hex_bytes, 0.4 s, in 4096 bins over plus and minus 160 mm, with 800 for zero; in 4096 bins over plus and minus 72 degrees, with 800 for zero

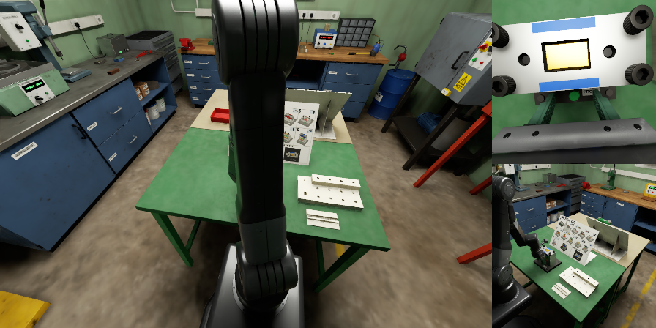R 45 616 477, 4 97 23, 98 0 -18, 64. Base. Camera 1538, 0 70 71, 100 0 0

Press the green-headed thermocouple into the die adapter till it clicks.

84080E7278008008006C2800800800
